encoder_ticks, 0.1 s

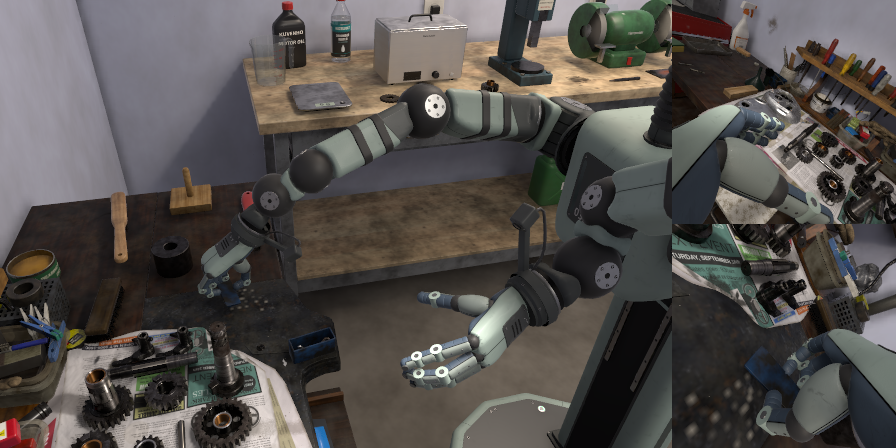R joints 108 1 34 44 31 -20 -41, 725 -124 26, 4 -14 -99, 97 24 0, 12, tips 14 22 91, 15 55 91, 6 38 53, -8 35 47. L joints 153 28 41 143 68 42 107, 506 194 205, 81 -48 -33, -48 -87 10, 81, tips 13 10 103, 18 -89 104, 3 -89 105, -11 -90 102. Torso joints 675. Camera 683 573 630, -18 -80 -57, -98 22 -1
3275,2056,2434,2548,2402,1823,1582,12,14,22,91,15,55,91,6,38,53,-8,35,47,3790,2371,2515,3671,2820,2526,3261,81,13,10,103,18,-89,104,3,-89,105,-11,-90,102,675

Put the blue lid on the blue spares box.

3320,2093,2445,2647,2343,1837,1524,0,14,26,89,16,49,89,6,37,54,-8,36,47,3789,2372,2515,3670,2820,2526,3260,81,13,10,103,18,-89,104,3,-89,105,-11,-90,102,675
